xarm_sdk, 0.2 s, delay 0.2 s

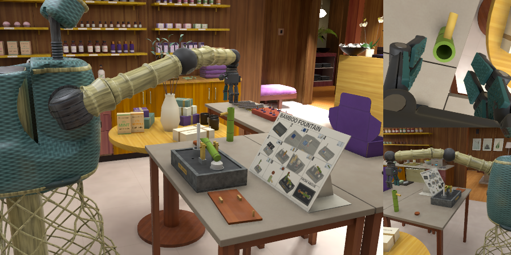R 950 165 246, 0 1 -100, 10 99 1, 68. Base. Camera -35 -1578 606, 38 89 -26, 92 -39 0
arm.set_servo_cartesian([949.6, 165.4, 245.6, 179.5, -0.2, 174.3])
arm.set_gripper_position(513)
base.move(0.0, 0.0, 0.0)

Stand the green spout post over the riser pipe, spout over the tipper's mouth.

arm.set_servo_cartesian([949.5, 164.5, 241.2, 179.5, -0.3, 174.0])
arm.set_gripper_position(509)
